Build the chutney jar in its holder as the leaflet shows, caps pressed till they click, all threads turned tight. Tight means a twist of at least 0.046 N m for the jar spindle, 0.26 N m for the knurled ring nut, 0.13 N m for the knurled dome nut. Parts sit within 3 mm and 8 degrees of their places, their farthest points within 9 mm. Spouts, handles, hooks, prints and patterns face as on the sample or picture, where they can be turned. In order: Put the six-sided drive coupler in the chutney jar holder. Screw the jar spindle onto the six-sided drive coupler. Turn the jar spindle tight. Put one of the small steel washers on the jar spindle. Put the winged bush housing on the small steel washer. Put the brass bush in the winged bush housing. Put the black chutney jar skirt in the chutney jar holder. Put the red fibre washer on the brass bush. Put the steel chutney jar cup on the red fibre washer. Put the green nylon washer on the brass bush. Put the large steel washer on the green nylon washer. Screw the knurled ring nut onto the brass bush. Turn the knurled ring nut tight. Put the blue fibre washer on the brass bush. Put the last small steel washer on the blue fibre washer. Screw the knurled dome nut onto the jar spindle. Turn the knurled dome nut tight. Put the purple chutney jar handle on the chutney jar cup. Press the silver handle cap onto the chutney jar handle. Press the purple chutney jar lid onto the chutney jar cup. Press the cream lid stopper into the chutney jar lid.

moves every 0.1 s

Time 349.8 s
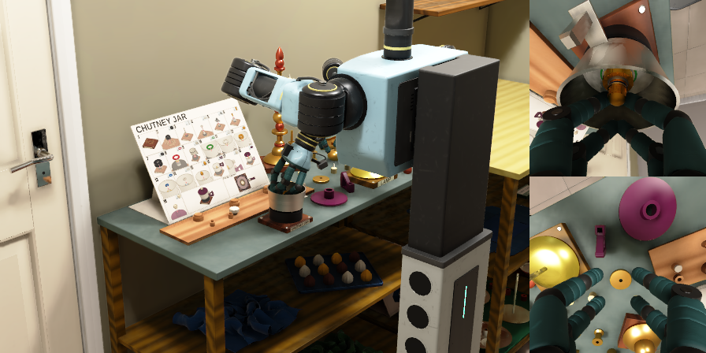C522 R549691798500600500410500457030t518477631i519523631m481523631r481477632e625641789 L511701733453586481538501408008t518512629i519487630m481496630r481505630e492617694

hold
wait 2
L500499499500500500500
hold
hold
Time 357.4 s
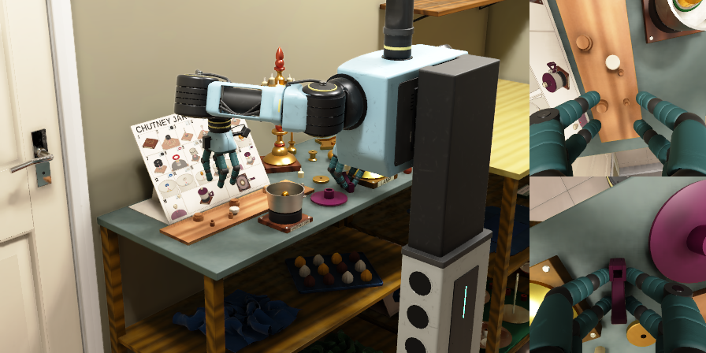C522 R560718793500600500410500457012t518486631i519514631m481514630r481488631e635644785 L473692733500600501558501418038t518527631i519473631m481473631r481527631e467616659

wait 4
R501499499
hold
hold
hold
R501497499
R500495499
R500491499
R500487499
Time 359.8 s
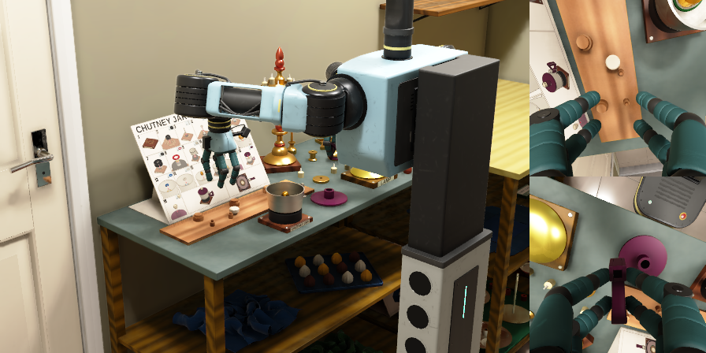C522 R551691783500600500472500404012t518486631i519514631m481514630r481488631e628641789 L473692733500600501558500418038t518527631i519473631m481473631r481527631e467616659

R483499467500433500500
R485499467500433500500
R488499468500433500500
R490500468500433500500
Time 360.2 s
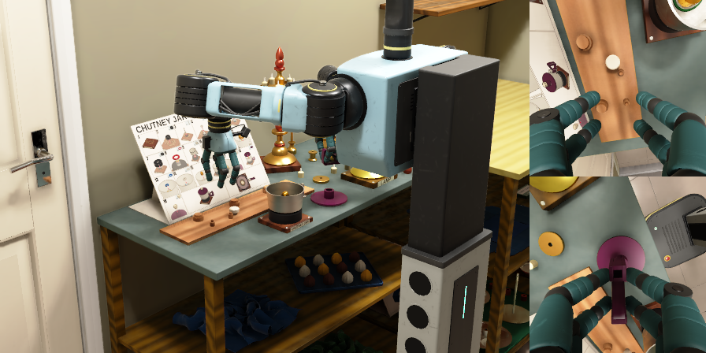C522 R546691772500600500543500410012t518486631i519514631m481514630r481488631e620642790 L473692733500600501558501418038t518527631i519473631m481473631r481527631e467616659

R492500470499433500500
R494500472499432500500
R495499474499432500500
R496499476500432501500
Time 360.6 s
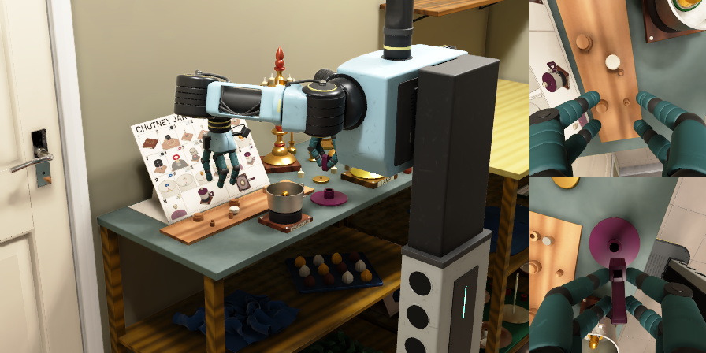C522 R544691763501600500593499463012t518486631i519514631m481514630r481488631e615643790 L473692733500600501558501418038t518527631i519473631m481473631r481527631e467616659

R496499479500433501500
R497499481500433501500
R496499483500433500500
R496500485500432500500
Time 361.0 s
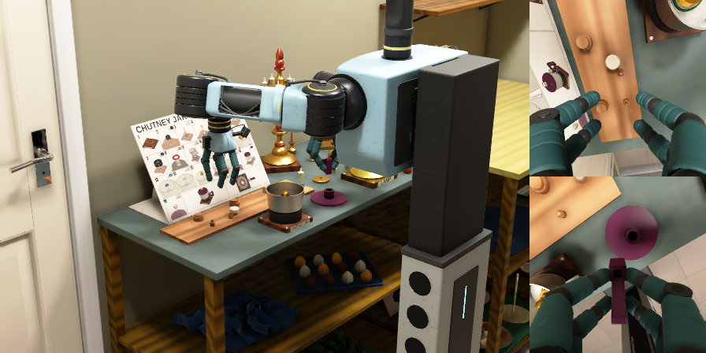C522 R543691757500600500594500535012t518486631i519514631m481514630r481488631e611642790 L473692733500600501558501418038t518527631i519473631m481473631r481527631e467616659

R494500488500432500500
R492500490500432500500
R490499491500433500500
R488499492499433500500
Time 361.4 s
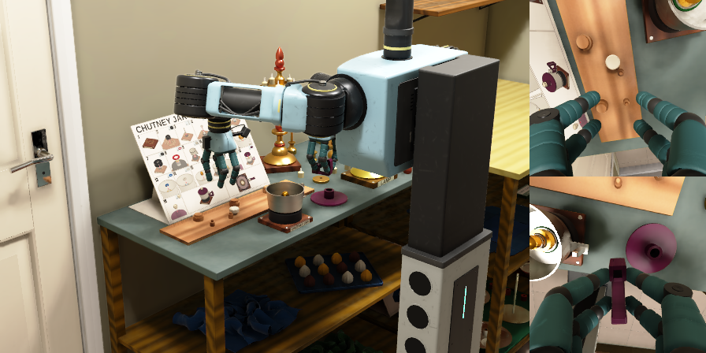C522 R540691754500600500545500589012t518486631i519514631m481514630r481488631e607641790 L473692733500600501558501418038t518527631i519473631m481473631r481527631e467616659

R487499492499433500500
R484499493500433500500
R483499493500434501500
R482499493500438501500
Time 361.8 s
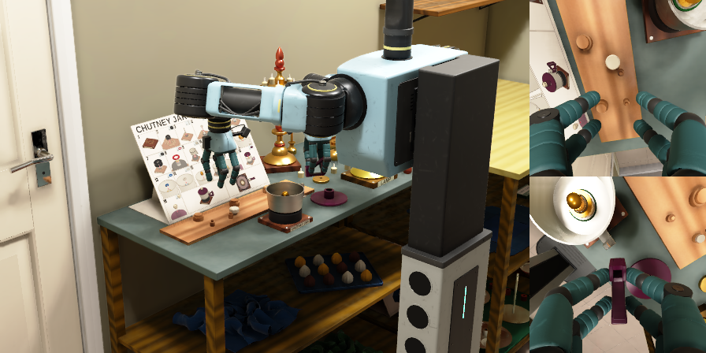C522 R535691751500600500473500596012t518486631i519514631m481514630r481488631e601639790 L472692733500600501558501418038t518527631i519473631m481473631r481527631e467616659

R484499494500450501500
R488500495500463500500
R493500497500478500500i500483492
hold
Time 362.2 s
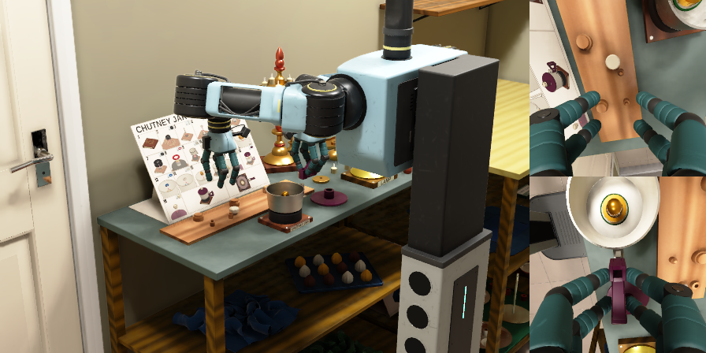C522 R531691750500600500432500574012t518486631i519514631m481514630r481488631e596638790 L472692733500600501558501418038t518527631i519473631m481473631r481527631e467616659

hold
hold
hold
hold
R501501500
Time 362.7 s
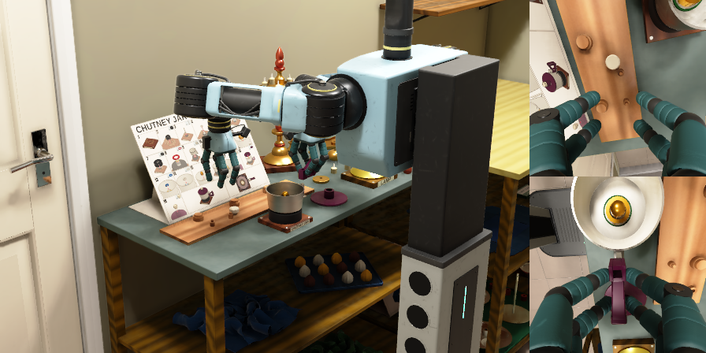C522 R531691750500600500430500571012t518486631i519514631m481514630r481488631e596638789 L472692733500600501558501418038t518527631i519473631m481473631r481527631e467616659

R500503500501500501500
R500505501
R500506501
R501507500
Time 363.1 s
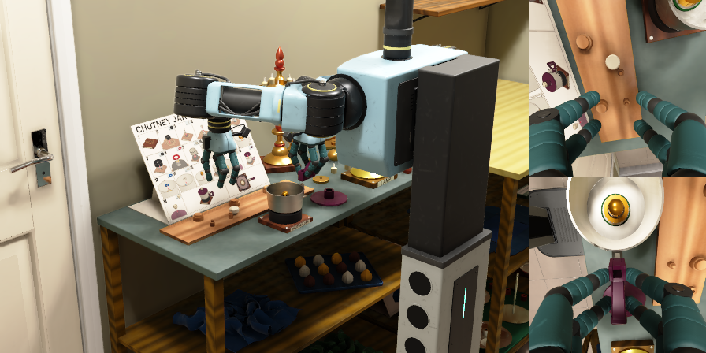C522 R530692750499600501430499571012t518486631i519514631m481514630r481488631e596638789 L472692733500600501558501418038t518527631i519473631m481473631r481527631e467616659

R501507500
R501507499
R501507499
R501507499
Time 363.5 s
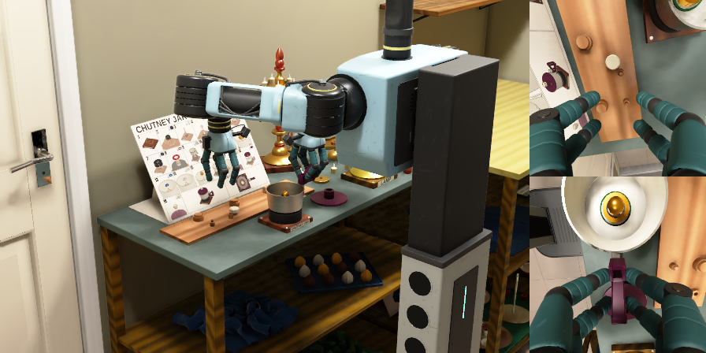C522 R530695750499600501430499571012t518486631i519514631m481514630r481488631e596639789 L472692733500600501558501418038t518527631i519473631m481473631r481527631e467616659

R500507499
R500507500
R500507499
R501507499
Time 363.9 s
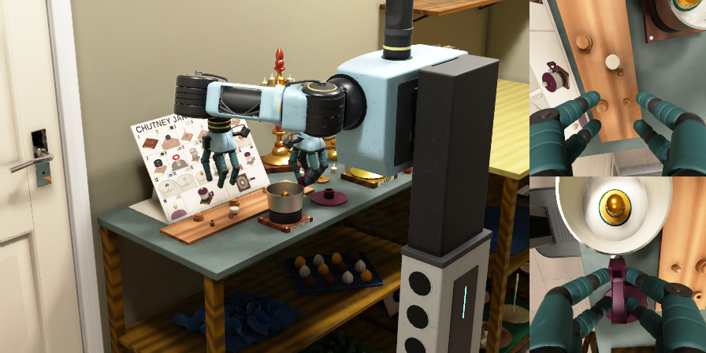C522 R530697750499600501430499571012t518486631i519514631m481514630r481488631e596640789 L472692733500600501558501418038t518527631i519473631m481473631r481527631e467616659

R501507499
R501507500
R501507500
R501506500
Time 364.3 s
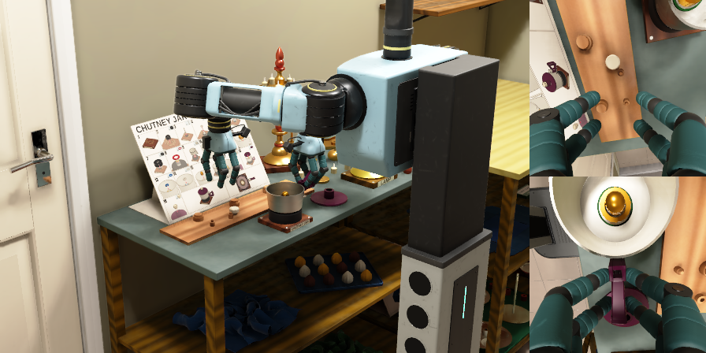C522 R530700750499600501430499571012t518486631i519514631m481514630r481488631e597641789 L472692733500600501558501418038t518527631i519473631m481473631r481527631e467616659

R501506499
R500507499
R500507499
R500507499
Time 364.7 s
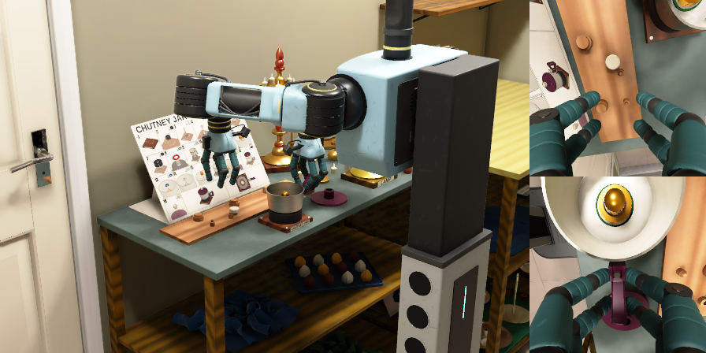C522 R530702750499600501430499571012t518486631i519514631m481514630r481488631e596642788 L472692733500600501558501418038t518527631i519473631m481473631r481527631e467616659

R501506500
hold
R501502500
hold
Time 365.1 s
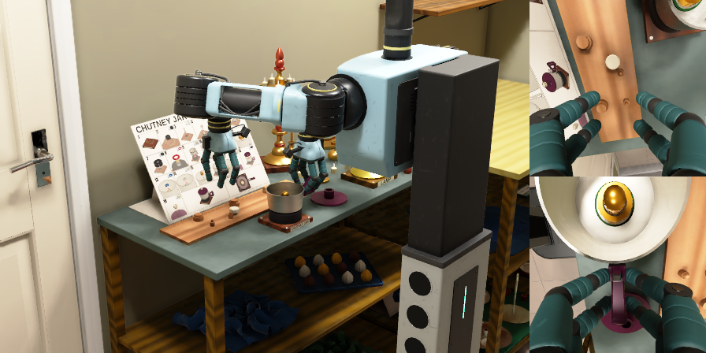C522 R530703750499600501430499571012t518486631i519514631m481514630r481488631e597642788 L472692733500600501558501418038t518527631i519473631m481473631r481527631e467616659

hold
R501500499
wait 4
R501501500
hold
hold
R501500500500499500500
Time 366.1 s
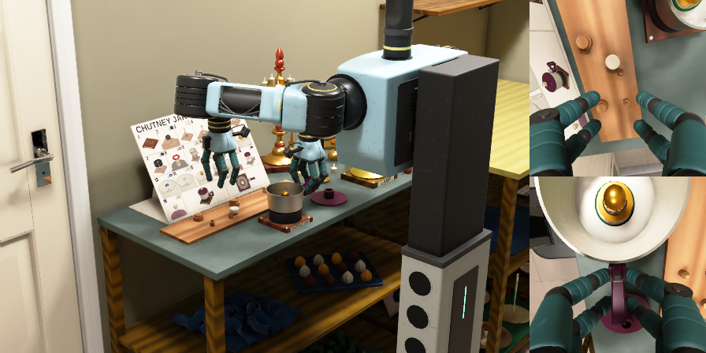C522 R530704750499600501430499571012t518486630i519514631m481514630r481488631e597642788 L472692733500600501558501418038t518527631i519473631m481473631r481527631e467616659

R500500500500498500500
R500500501500497500500
R499500501
hold
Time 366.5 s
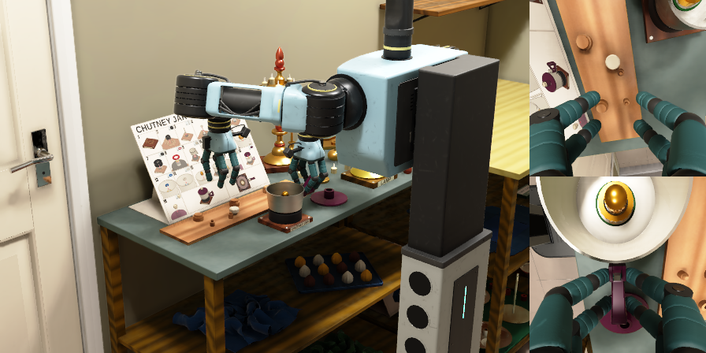C522 R530704751499600500428499569012t518486630i519514631m481514630r481488631e597642788 L472692733500600501558501418038t518527631i519473631m481473631r481527631e467616659

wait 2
Rt500508498i500487495m500489496r500511496
Rt500503499i500496499m500496499r500504499
Rt500499500i500501500m500501500r500499500
Rt500497500i500503500m500503500r500497500
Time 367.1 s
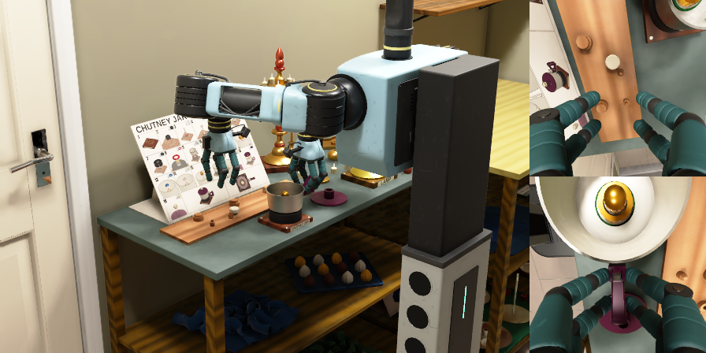C522 R530703751499600500428499569014t518485631i519515631m481515631r481487631e597642788 L473692733500600501558501418038t518527631i519473631m481473631r481527631e467616659

Rt500495500i500505500m500505500r500495500
Rt500494500i500506500m500506500r500492500
Rt500496500i500504500m500504500r500494500
hold
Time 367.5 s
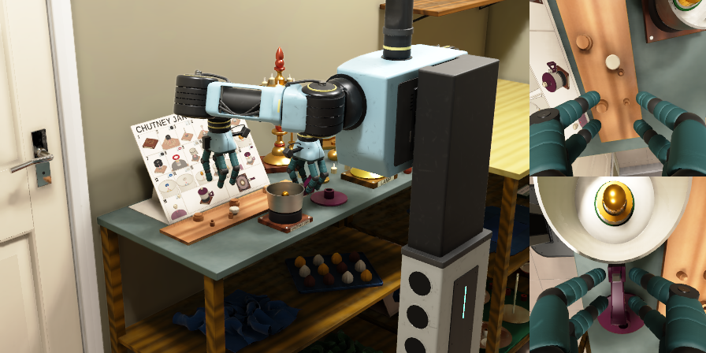C522 R530704751499600500428499569025t518479631i519520631m481521631r481480631e597642788 L472692733500600501558501418038t518527631i519473631m481473631r481527631e467616659

R501499499
R501496499
R501492499
R501482499
